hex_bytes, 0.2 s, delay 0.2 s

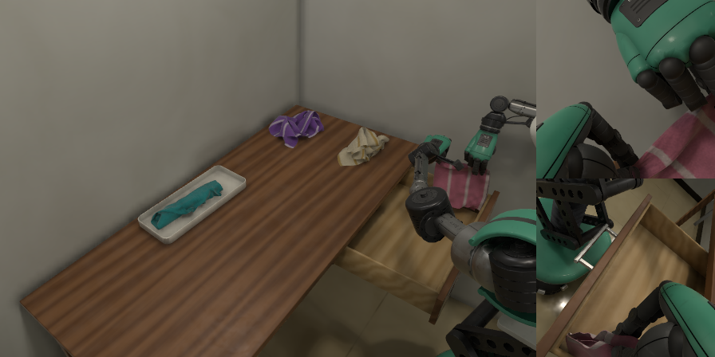R 660 859 1087, 14 98 15, -61 20 -77, 0, tips 13 34 125, 23 48 125, 6 50 126, -10 43 56, -22 41 51. L 559 857 1164, 30 87 40, -54 50 -68, 0, tips 14 -35 125, 20 -47 124, 7 -48 126, -10 -43 56, -22 -42 51. Base. Camera 1708, -2 62 78, 100 4 0

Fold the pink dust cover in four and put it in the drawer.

7FA88384482A7FB802FFF800800800800800800800800800800800800800800800801890818800800800FFF800800800800800800800800800800800800800800800800800800
